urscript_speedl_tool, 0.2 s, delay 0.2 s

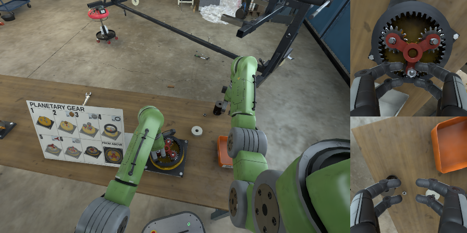R 265 619 518, 0 100 0, -37 0 -93, 27, tips 19 -21 131, 18 21 131, -18 22 131, -18 -21 130. L -85 679 313, 0 100 -1, 33 0 -94, 21, tips 19 19 130, 18 -19 130, -18 -18 130, -18 18 130. Base. Head -13 53. Camera 749, 0 80 60, 100 0 0

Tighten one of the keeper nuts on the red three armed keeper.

speedl(in_tool([-0.002, 0.003, -0.002, 0.00, 0.00, 0.00]), a=5) # right
rq_move(201) # right
set_thumb([0.000, 0.000, 0.000]) # right
set_index([0.000, 0.000, 0.000]) # right
set_middle([0.000, 0.000, 0.000]) # right
set_ring([0.000, 0.000, 0.000]) # right
speedl(in_tool([-0.008, 0.039, -0.003, 0.00, 0.00, 0.00]), a=5) # left
rq_move(213) # left
set_thumb([0.000, 0.000, 0.000]) # left
set_index([0.000, -0.006, 0.001]) # left
set_middle([0.000, 0.000, 0.000]) # left
set_ring([0.000, 0.000, 0.000]) # left
set_base([-0.001, -0.001, 0.00])
set_head([0.00, 0.00])
